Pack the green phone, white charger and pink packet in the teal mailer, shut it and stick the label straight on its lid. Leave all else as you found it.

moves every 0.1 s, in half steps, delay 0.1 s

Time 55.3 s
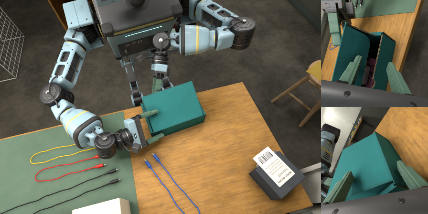C560 R493670327583528549522565427090e391656352 L488672360483565426476570567052e575634404

R498508506484492491500 L498512510
R498508504488494494500 L497492516
R498510504490496496500 L503466518500494496500
R498512506488496496500 L513448517500486492493
R498510506484494493500 L538436499501474486500
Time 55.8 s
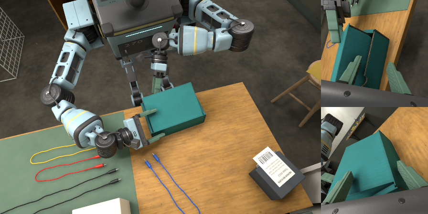C560 R493671328582528550529555422090e390658352 L488670364486566426475570567053e573631403

R498508506482494489500 L563434478503464480500
R498510506478494487500 L584436459503460476500e498436512
R496512506476492487500 L598442450503462476500e509446520
R496510504476492487500 L604462442501470482500e531474527
R498512504478492489500 L605486434500478488500e539500527
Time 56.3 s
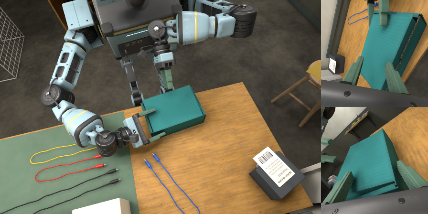C560 R493672329582527550539537416090e389661353 L508654356521566428468574559045e574618407

R500510504484494491500 L607500428500484492500e543510530
R500508502490496494500 L603508426500488492500e539512527
L599514426500492494500
L593522425500494496500
R498504500 L593526423500494496500
